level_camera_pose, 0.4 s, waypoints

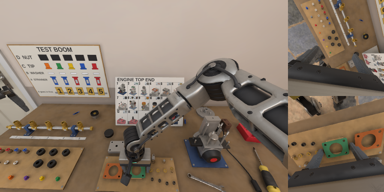R -32 511 214, 0 100 0, -100 0 2, 85. L -415 227 220, -15 96 25, 63 -10 77, 110. Base. Camera 538, 0 55 83, 100 0 0
R492628304500600500400500502085 L396557305485596525563490577110 B500500500

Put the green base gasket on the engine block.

R492628304500600501400500501065 B499500500
